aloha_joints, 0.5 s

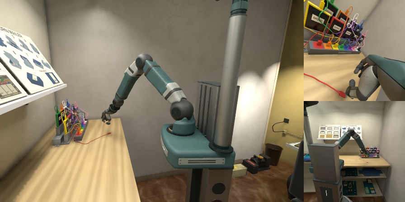R joints 42 41 103 -7 5, 534 -407 87, 11 -4 -99, 69 -71 11, 12, tips 17 28 107, 18 66 108, 6 44 74. Torso joints 650. Base. Camera 251 696 501, -6 -98 -20, -100 6 3
[0.738, 0.711, 1.802, -0.125, 0.079, 0.12, 0.017, 0.028, 0.107, 0.018, 0.066, 0.108, 0.006, 0.044, 0.074, 0.650, 0.000, 0.000, 0.000]

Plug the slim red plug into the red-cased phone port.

[0.761, 0.743, 1.767, -0.042, -0.085, 0.12, 0.017, 0.028, 0.107, 0.018, 0.066, 0.108, 0.006, 0.043, 0.074, 0.650, 0.000, 0.000, -0.001]
